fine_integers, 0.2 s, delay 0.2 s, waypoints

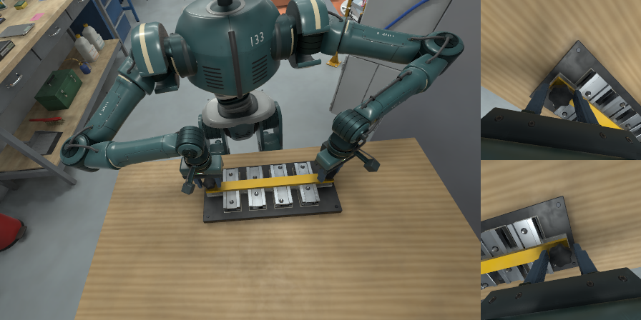R 324 -139 988, -1 0 -100, -15 -99 0, 49. L 363 224 988, 0 -1 -100, 38 -93 1, 49. Base. Camera 679 -38 1601, -57 1 -82, 15 98 -9
32361,-13894,98775,-31324,2362,156,4851,36306,22362,98808,30733,6017,-28,4851,0,0,0

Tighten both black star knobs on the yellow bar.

32409,-13935,98798,-28866,-12288,105,4851,36315,22393,98775,24549,19546,-75,4851,-86,39,1
